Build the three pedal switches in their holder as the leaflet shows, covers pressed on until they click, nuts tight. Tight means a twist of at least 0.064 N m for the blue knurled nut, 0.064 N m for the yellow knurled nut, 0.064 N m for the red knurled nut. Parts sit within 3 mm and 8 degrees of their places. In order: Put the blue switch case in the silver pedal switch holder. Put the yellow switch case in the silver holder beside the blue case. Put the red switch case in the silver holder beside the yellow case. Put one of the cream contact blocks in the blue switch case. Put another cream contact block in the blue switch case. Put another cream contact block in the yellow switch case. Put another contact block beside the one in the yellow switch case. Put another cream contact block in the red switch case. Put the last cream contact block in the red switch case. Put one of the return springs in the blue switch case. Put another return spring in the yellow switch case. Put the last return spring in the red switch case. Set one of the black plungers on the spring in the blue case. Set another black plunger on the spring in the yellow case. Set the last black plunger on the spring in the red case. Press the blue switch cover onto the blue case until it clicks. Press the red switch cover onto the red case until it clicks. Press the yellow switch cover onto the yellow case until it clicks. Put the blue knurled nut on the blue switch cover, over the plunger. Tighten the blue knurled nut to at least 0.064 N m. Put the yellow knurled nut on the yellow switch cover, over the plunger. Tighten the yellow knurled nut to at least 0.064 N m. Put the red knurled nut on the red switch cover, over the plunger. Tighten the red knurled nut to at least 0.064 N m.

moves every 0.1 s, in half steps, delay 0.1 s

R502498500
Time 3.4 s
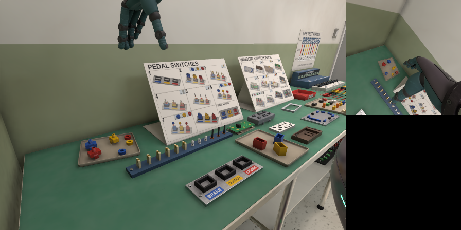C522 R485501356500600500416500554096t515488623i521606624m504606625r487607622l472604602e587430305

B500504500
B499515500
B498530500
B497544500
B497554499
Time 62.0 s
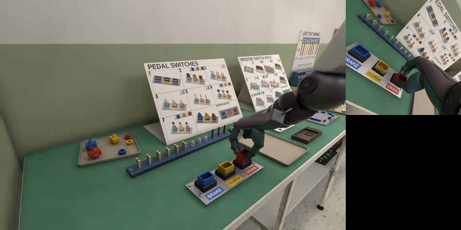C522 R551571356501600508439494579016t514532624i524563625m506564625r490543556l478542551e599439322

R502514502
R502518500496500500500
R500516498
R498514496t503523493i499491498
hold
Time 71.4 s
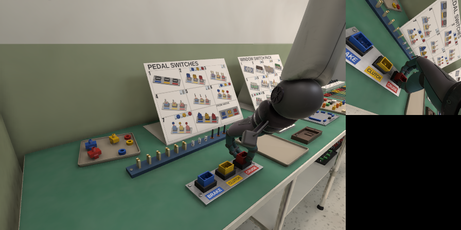C522 R551574357526595518441501581017t514531625i523563624m506562625r490543556l478542551e570437327

hold
R502500500
hold
Rt503519494i499492498m500491496
Rt501507498i500497499m500497498
Rt500499500i500501500m500501500
Rt500497500i500503500m500503500
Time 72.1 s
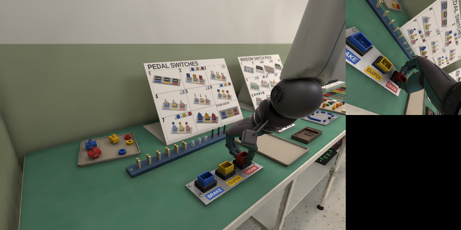C522 R551574357526595518441501581018t514530625i523563624m506563625r490543556l478542551e570437327

Rt500496500i500505500m500505500
Rt501491500i500510501m500508500r500500503l500500502
Rt501493500i500506501r500500504l501498505
Rt501496500i500502501m500504500r500499503l501497505
Ri500499500r500498506l501498505
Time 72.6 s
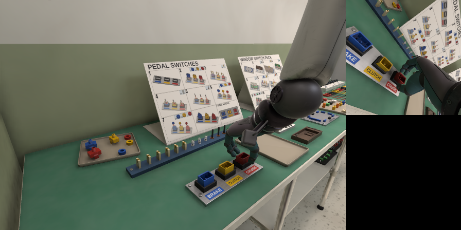C522 R551574357527595518441501581035t515521625i523572625m506571625r490543559l478541554e570437327

Rr500499504l500500503
R500496498t500501500l500500503
R500484496r500500502
R498466496
R494458496498500504500
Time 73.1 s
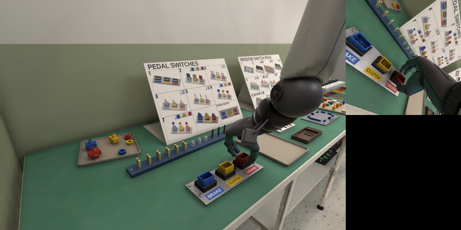C522 R551573357527595518441501581034t515522625i523571625m506572625r490541564l479539559e570437326

R492458500492500510500r500499501l500500501
R488464504487502521500
R486466509483502527500
R486470509481502531500
R486472509481500529500
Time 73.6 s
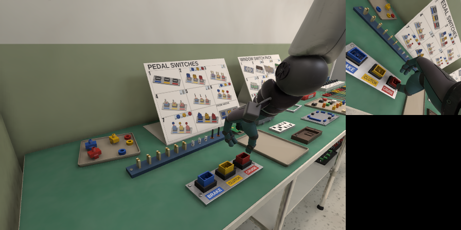C522 R548565357515598510442501581034t515522625i523571625m506572625r490540566l478539560e577429319

R490478506483500525500
R492482504487500519500
R496490502492500512500
hold
hold
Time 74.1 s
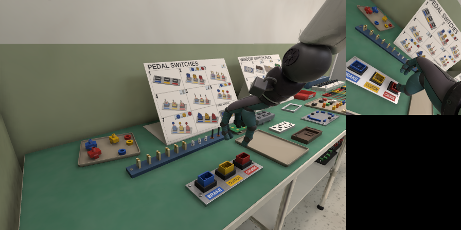C522 R545561358501600500442500581034t515522625i523571625m506572625r490540566l478539560e593430315

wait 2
Rt500499500i500502501m500499500
Rt500493501i499509502m500491495
Rt500481501i496521501m499478480
Rt500471500i495529499m500473460
Rt500472497i494525496m501481459
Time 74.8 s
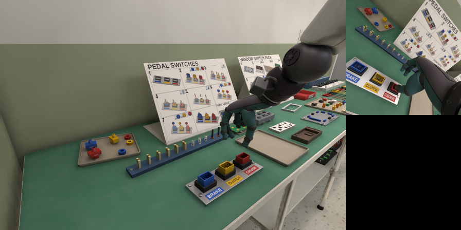C522 R545561358500600500442500581040t515516626i522580627m505562619r490540566l478539560e594430315

Ri495514497m501494471
hold
Rm500500495
hold
Ri500501500m500500498
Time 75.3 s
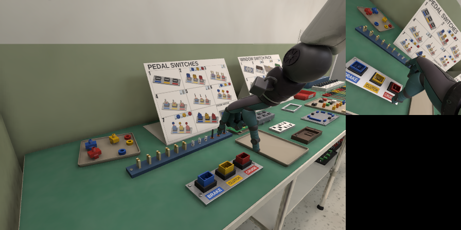C522 R545561358500600500442500581071t515488623i515605624m506544576r490540566l478539560e594430315

hold
hold
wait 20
R480500497t500516502i499489501
R458500494t500518502i499488501
R428500493i500487501
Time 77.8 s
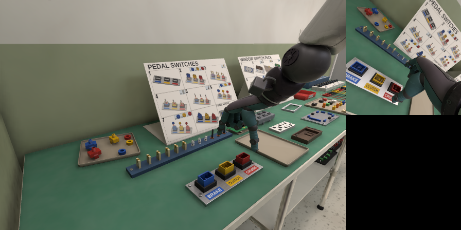C522 R544561358500600500442500581061t515495624i515598626m506544574r490540566l478539560e593430315

R406498490t500511500i500489500
R389500488502500500500t500511500i500489500
R379498487t500513500i500489500
R375500489502502502500t500511500i500489500
R375498489t500509500i500488500
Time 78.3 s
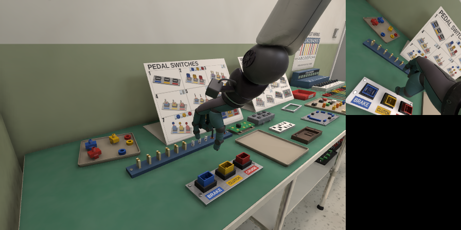C522 R522562356500600500442499581032t515515625i515580626m506544574r490540566l478539560e573429318

R375500487502500502500t500509500i500487500e389508488
R375500487t500508500i500494500e391508480
R377500487t500504500i500495500e391512474
R379500487502500502500t500501499i500496499e393514466
R389504488t501506498i501490498m500500499r500500499l501500499e403516466
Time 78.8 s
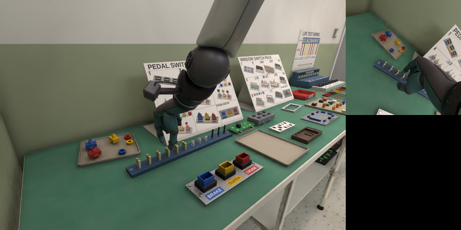C522 R495562354499600501442498582015t515526625i515568626m506544574r490540566l478539560e548430316

R406508490t500501500i500499500m500500501r500500501l501500500e415520471
R436518493m500500501e439524486
R462522495502500500500m500500501r500500501e462524501
R484520497e480520507
hold
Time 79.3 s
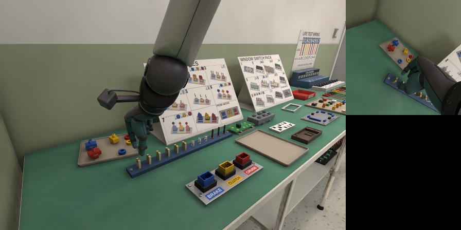C522 R479565353499600502442498582013t515527625i515566626m506544575r490540566l479539560e532435311

hold
hold
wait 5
R502516500
R504532502
R504544502
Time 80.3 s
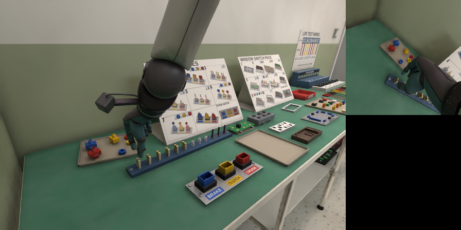C522 R478567353498600502442497582013t515527625i515566626m506544575r490540566l479539560e530436312

R502540502
R502526500
hold
R502502498
hold
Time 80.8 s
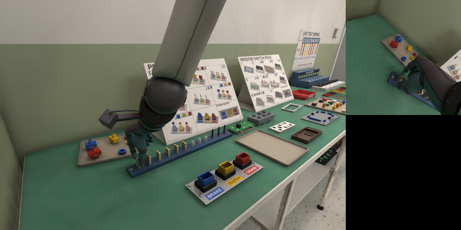C522 R478574353499600502442497582013t515527625i515566626m506544575r490540566l479539560e529442317

hold
Rt500507500i500494500
hold
Rt500507500i500494500
Rt500506500i501494500
Rt501504499i501495499m500500499r500500499
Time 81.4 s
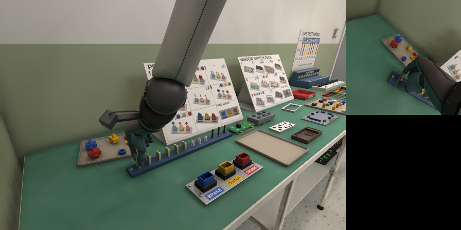C522 R478574353498600502442497582005t515532625i515561626m506544575r490540566l479539560e529442317

Rt501509497i502490497m500500497r500500497l500500498
Rt501513495i502486494
Rt501514495i502487495m500500497r500500497l500500497
R502490500t501516495i502486495m500500497r500500497
R502472500m500500497l501500498
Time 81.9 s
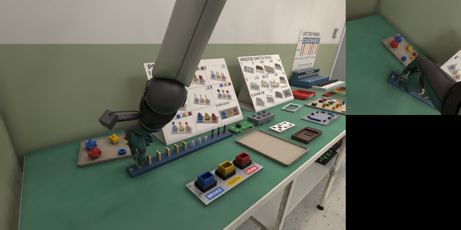C522 R478574353498600502442497582004t515533624i516559625m506544571r490540563l479539557e529442317

R508454496m500500497r500500497l501501498
R520442489
R541446480m500500497r500500497l500500498
R569456469m500500497l500500498
R591472460m500500497r499501497l500500498
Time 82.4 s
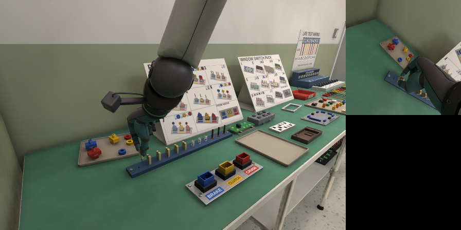C522 R482564351498600503442497582003t515534624i516560626m506544567r491540559l479540554e533434312

R604486454
R610494452m500500497l500501498
R612498450e581484517
R608500452
R600502454t502514495m500501499r500502499l500501499
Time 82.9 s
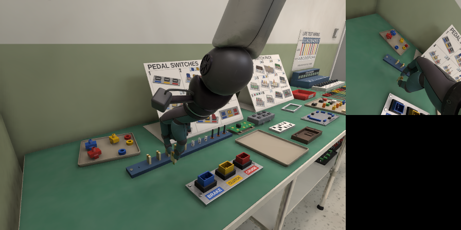C522 R505562341498600503442497582003t515534624i516560626m506544563r490541557l479541552e549428312

R583506463
R559512474
R535514483
R518510491
hold
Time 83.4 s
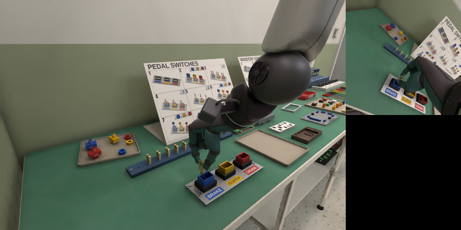C522 R519564335498600503442497582004t515534624i516560626m507545563r490543556l478542551e559428316

hold
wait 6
R502498498500502502500
R502500498500506502500t503514496
R504504498500506502500
R502508498
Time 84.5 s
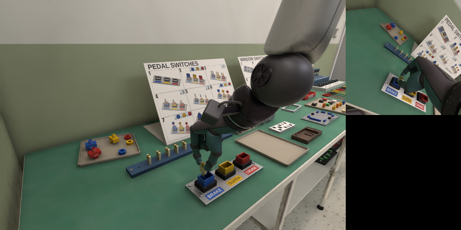C522 R519564335498600502443497582004t515534624i516560626m507545563r490543556l478542551e560428317

R502512498
R500512498
R502514498
R502512498
R502512500
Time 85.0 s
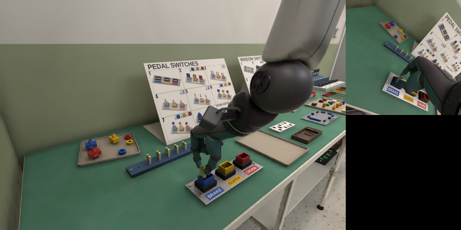C522 R519566334497600502445497583004t516533624i516559626m507545563r490543556l478542551e559431319

R502512500
R502514500
R502514498
R500514498
R500512498
